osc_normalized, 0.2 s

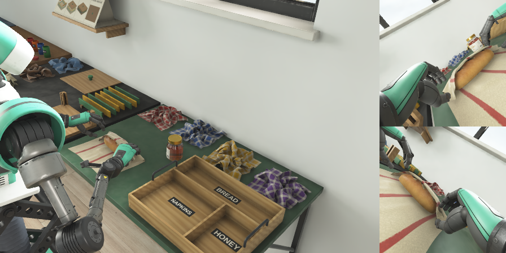R 453 -79 31, 58 29 -76, 67 37 65, 31, tips 15 24 124, 21 70 125, 4 70 125, -13 70 122, -28 72 109. L 461 149 47, 59 -30 -75, -65 37 -66, 32, tips 15 -23 124, 21 -70 125, 4 -70 125, -12 -71 122, -27 -73 109. Base. Camera -212 -1034 888, 62 58 -52, 70 -71 5

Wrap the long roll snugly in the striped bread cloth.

[-0.032, -0.031, 0.044, -0.031, 0.049, 0.055, 0.35, 0.000, 0.000, 0.000, 0.000, 0.000, 0.000, 0.000, 0.000, 0.000, 0.000, 0.000, 0.000, 0.000, 0.000, 0.000, -0.042, 0.034, 0.011, 0.025, 0.058, -0.044, 0.35, 0.000, 0.000, 0.000, 0.000, 0.000, 0.000, 0.000, 0.000, 0.000, 0.000, 0.000, 0.000, 0.000, 0.000, 0.000, 0.000, 0.000, 0.000]
